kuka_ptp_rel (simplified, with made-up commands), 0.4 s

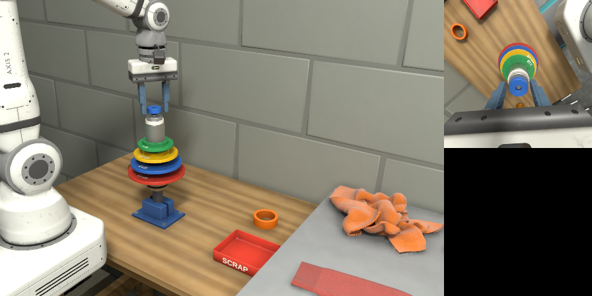R joints 10 -8 125 0 63 -68, 386 -59 314, 0 0 -100, -84 54 0, 46. Torso joints 402. Camera -396 -773 643, 77 50 -38, 55 -83 2

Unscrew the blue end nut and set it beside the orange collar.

PTP_REL {A1 0.22, A2 0.01, A3 -0.03, A4 0.15, A5 0.13, A6 47.58}
